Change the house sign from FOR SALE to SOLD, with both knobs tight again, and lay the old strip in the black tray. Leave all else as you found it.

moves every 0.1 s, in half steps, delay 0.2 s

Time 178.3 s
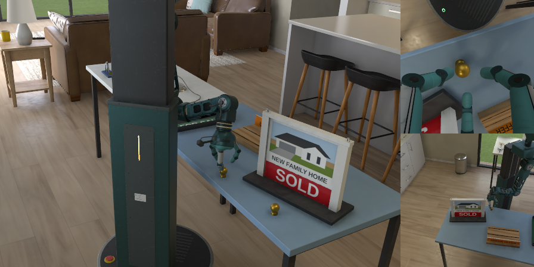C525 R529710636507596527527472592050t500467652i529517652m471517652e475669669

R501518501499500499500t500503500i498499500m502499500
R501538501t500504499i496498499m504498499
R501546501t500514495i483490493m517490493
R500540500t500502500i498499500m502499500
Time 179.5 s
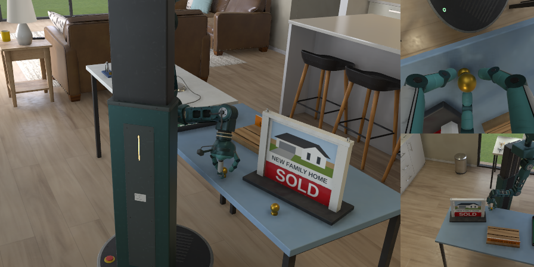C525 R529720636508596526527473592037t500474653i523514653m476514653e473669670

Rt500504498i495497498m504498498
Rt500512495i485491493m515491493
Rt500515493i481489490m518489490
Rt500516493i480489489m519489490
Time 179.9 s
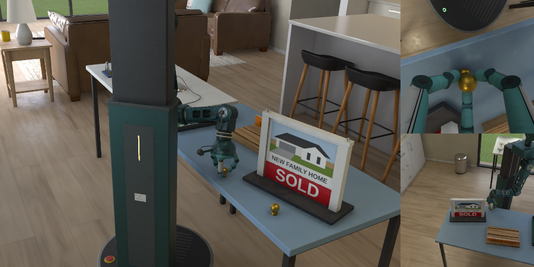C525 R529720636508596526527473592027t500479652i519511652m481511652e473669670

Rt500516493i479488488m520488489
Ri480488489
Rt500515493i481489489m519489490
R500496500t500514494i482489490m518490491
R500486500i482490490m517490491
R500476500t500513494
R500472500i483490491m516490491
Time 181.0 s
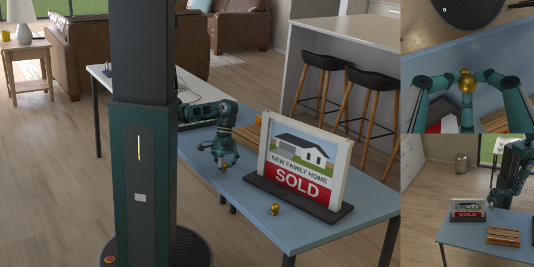C525 R529714636508596526527473592025t500480652i518510652m482511651e474669670

hold
R499496501
R499488501e499490501
R500476500i485491492m515491493e499476501
R500464500e500462500
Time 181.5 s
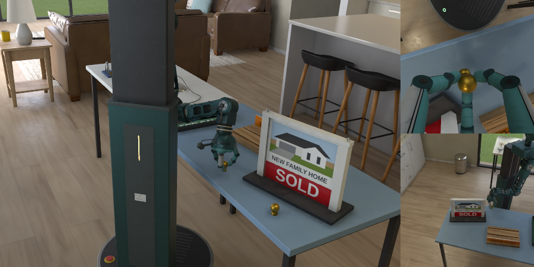C525 R529712636508596526527473592025t500480652i518510652m482510651e474668670

R500454500e500458500
R500446500e501456499
R500446500t500511495i486491492m514491492e501456499
R500452500m514491493e500456500
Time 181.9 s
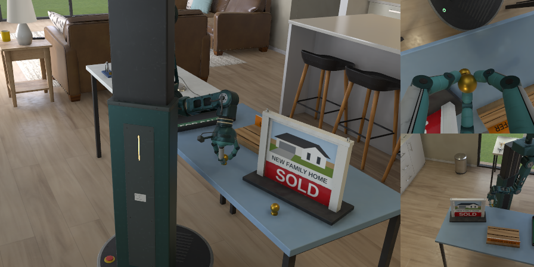C525 R529703636508596526527473592025t500480652i518510652m482511652e474660669

R499458499i486491493e500458500
R499462499e500458500
R500460500e500458500
R500458500e500458500
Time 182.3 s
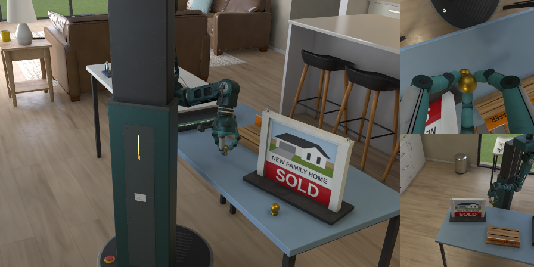C525 R529694636508596526527473592025t500479652i518511652m482511652e474651669

R500458500e500458500
R500458500e500458500
R500458500e500458500
R500458500e500458500
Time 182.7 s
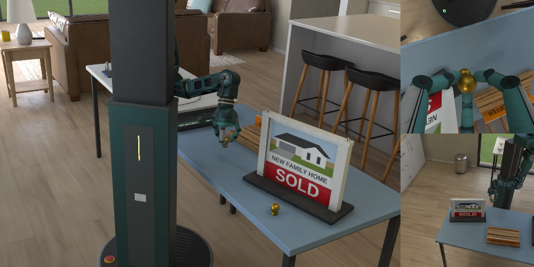C525 R529685636508596526527473592025t500479652i518511652m482511652e474642669

R500458500e500458500
R500458500e500458500
R500462500e499458501
R500470500e496458502
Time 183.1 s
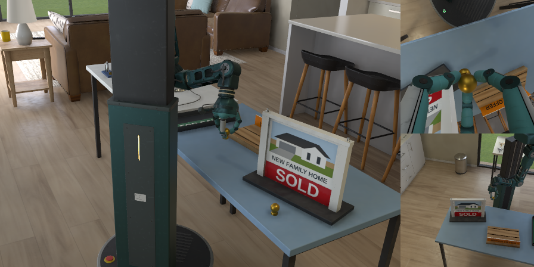C525 R529676636508596526527473592025t500479652i518511652m482511652e474633669

R500482500e496472502
R500494500
hold
hold
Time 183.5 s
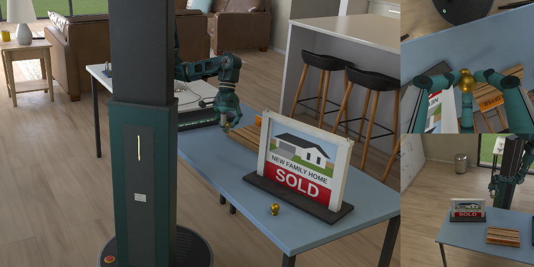C525 R529672636508596526527473592025t500479652i518511652m482511652e474627669

hold
hold
B498500496
B495500489
B491500478
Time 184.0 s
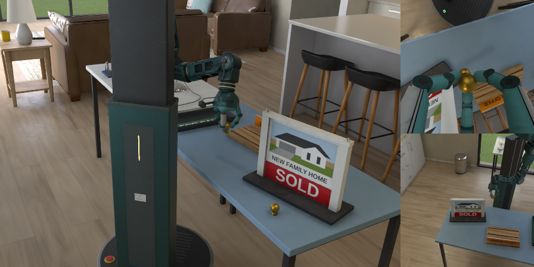C525 R529672636508596526527473592025t500479652i518511652m482511652e474627669

B487500466
B482501456
B478501446
B475502436
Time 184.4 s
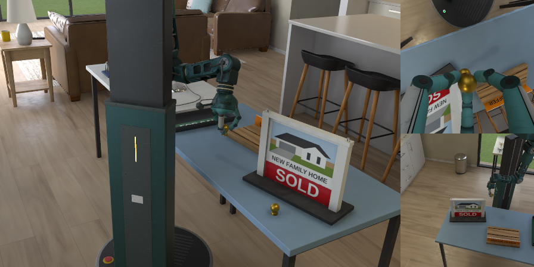C525 R526672626509596525533473591025t500479652i518511652m482511652e473627663

R497500497 B472503428
B469503421
B466504417
R499498499 B465504413
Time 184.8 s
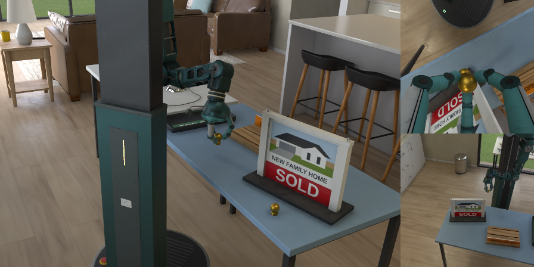C525 R516672604513596524548473584025t500479652i518511652m482511652e471627650

R499498499500502500500 B463505411
B461505410
B460505410
Ri487491493m513491493 B460505411
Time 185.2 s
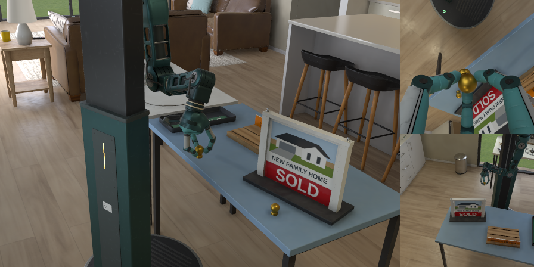C525 R497672577519596520567473569025t500479652i518511652m482511652e464627633

Ri487491493m513491493 B461505413
Ri487491493m514491493 B461505416
Ri486491493m514491493 B462505420
Ri486491493m514491493 B464505425
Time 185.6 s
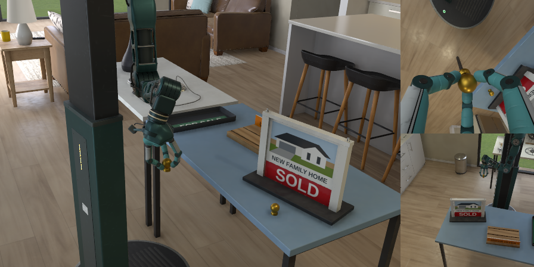C525 R470672554523596514583473549025t500479652i518511652m482511652e452627616

Ri486491493m514491493 B467504431
Ri486491493m514491493 B469504436
Ri487491493m514491493 B471504442
Ri487491493m514491493 B474503449
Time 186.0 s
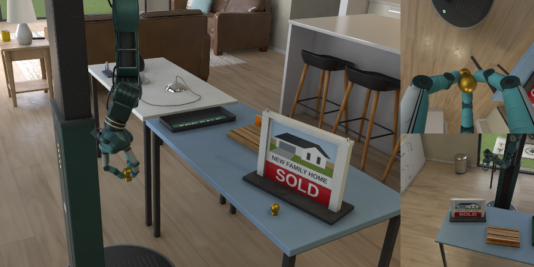C525 R442672541526596509591473530025t500479652i518511652m482511652e439627605

Ri487491493m514491493 B478503458
Ri487491493m514491493 B482503464
Ri487491493m514491493 B486503471
R504500501i487490493m514491493 B490502480
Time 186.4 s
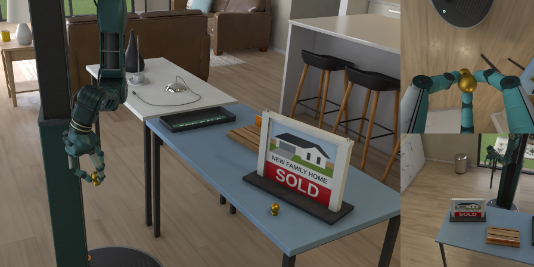C525 R422672536527596505595473517025t500479652i518511652m482511652e429627600

Ri487490493m514491493 B494502488
R504500501500498500500i487490493m514491493
Ri487490493m514491493
Ri487490493m514491493
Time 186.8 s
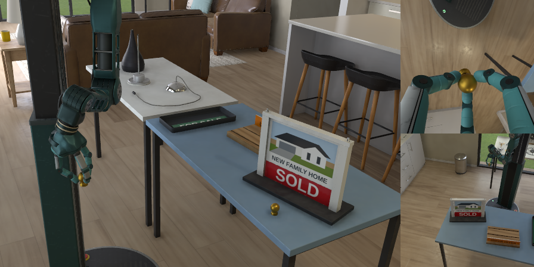C525 R417672535527596504595473513025t500479652i518511652m482511652e425627599

Ri487490493m514491493
Ri487490493m514491493
Ri487490493m514491493
Ri487490493m514491493
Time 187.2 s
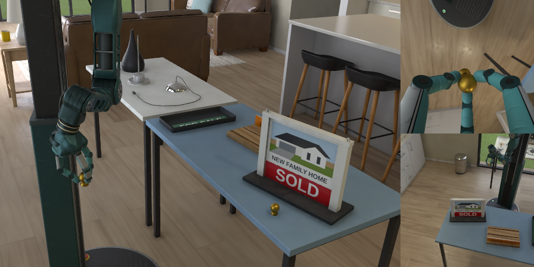C525 R418672535527596504595473514025t500479652i518511652m482511652e426627599

Rt500510496i487490493m514491493
Ri487490493m513491493
Ri487490493m513491493
Ri487490493m513491493 B500500500
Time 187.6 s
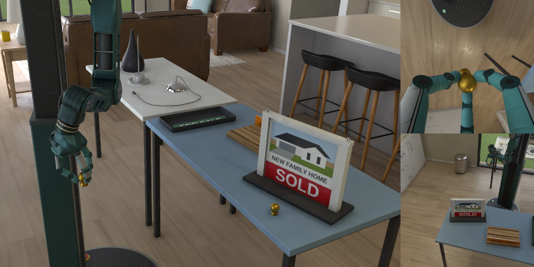C525 R417672535527596504595473514025t500479652i518511652m482511652e426627599

R504498501500492500500i487490493m513491493
R510498504497482500500i487490493m513491493
R530494509496464499500i487490493m513491493
R551488516494448497500i487490493m513491493
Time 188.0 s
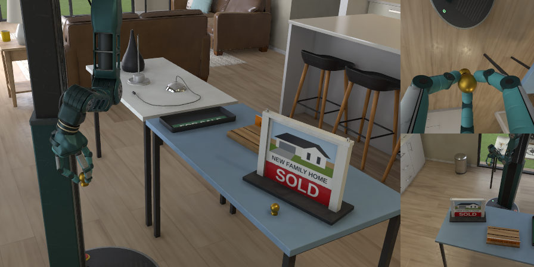C525 R418672535527596505594473519025t500479652i518511652m482511652e426627599

R574484523496438496500i488490493m513491493
R591482531497434497500i488490493m513491493
R600478537497436497500i488490493m513491493
R602476541498440496500i488490493m513491493
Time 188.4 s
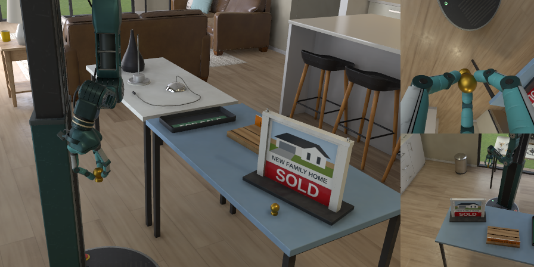C525 R433669540524596513577473557025t500479652i518511652m482511652e427628605

R600476542498446496500i488490493m513491493
R599476544498448496500i488490493m513491493
R600474545500450497500i488490493m513491493
R599474547501452499500i488490493m513491493
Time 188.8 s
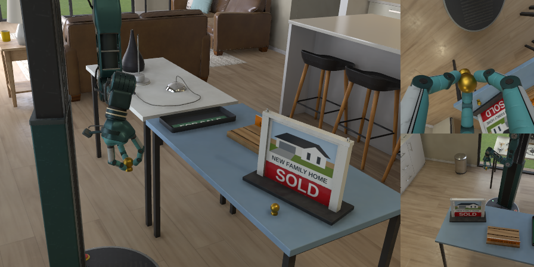C525 R454664549518596521547473584025t500479652i518511652m482511652e428628608

R598472548503454497500i488490493m513491493
R598472551503456497500i488490493m513491493
R598472551500458497500i488490493m513491493
R596472552501458499500i488490493m513491493
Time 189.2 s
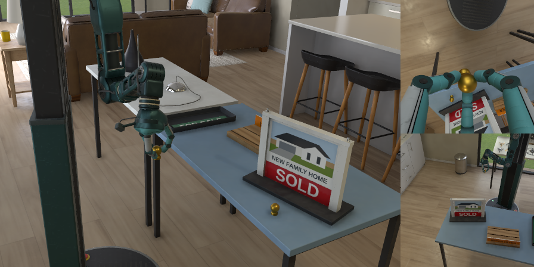C525 R474658559511596526515472595025t500479652i518511652m482511652e432627604

R594472555501460499500i488490493m513491493
R594472558501460499500i488490493m513491493
R592472560501460499500i488490493m513491493
R592470560503460500500i488490493m513491493
